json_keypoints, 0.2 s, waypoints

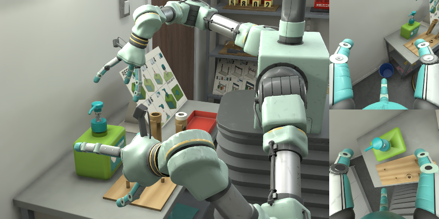R 547 -93 317, 39 12 -91, -79 -47 -40, 142, tips 0 -82 147, 71 41 147, -71 41 147. L 370 479 372, 73 -54 -42, -44 -84 31, 142, tips 0 82 147, 71 -41 147, -71 -41 147. Base. Camera 104 1199 813, 20 -90 -40, -98 -22 -1
{"right": {"points": [500.3, -107.5, 426.8, 610.9, -54.7, 349.6, 483.0, -130.5, 284.9], "thumb": [0.0, -81.9, 146.7], "index": [70.7, 40.8, 146.7], "middle": [-70.8, 40.7, 146.7]}, "left": {"points": [282.0, 543.0, 422.0, 334.8, 410.4, 397.5, 405.6, 547.1, 346.6], "thumb": [0.0, 82.0, 146.6], "index": [71.1, -41.0, 146.5], "middle": [-71.1, -41.0, 146.5]}, "base": [0.0, 0.0, 0.000]}

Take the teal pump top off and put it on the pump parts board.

{"right": {"points": [502.3, -110.5, 427.4, 617.7, -65.7, 352.2, 485.7, -131.6, 285.1], "thumb": [0.0, -81.8, 146.7], "index": [70.7, 40.7, 146.8]}, "left": {"points": [281.9, 542.8, 421.8, 334.7, 410.3, 397.1, 405.5, 547.0, 346.4]}}
